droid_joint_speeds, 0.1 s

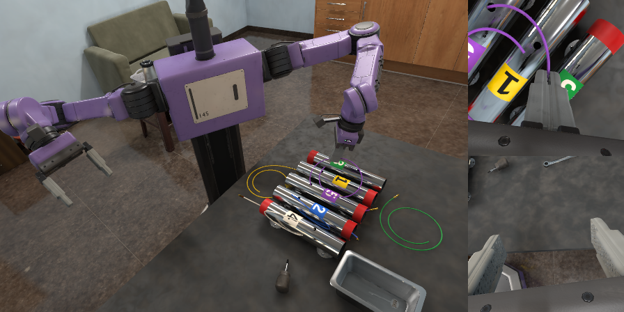R joints 100 111 109 124 93 86 -44, 410 -393 309, 58 40 -71, 57 -82 0, 94. L joints 123 73 55 120 79 98 -109, 407 273 115, -11 -17 -98, -85 52 0, 2. Torso joints 696. Base. Camera 959 -167 737, -74 17 -65, 33 94 -13

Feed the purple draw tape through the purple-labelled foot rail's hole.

[0.00, -0.01, 0.00, -0.01, 0.00, 0.00, 0.00, 0.00, -0.09, -0.34, 0.15, 0.23, -0.40, 0.06, 1.35, 1.00, -0.001, 0.000, 0.000, 0.00]
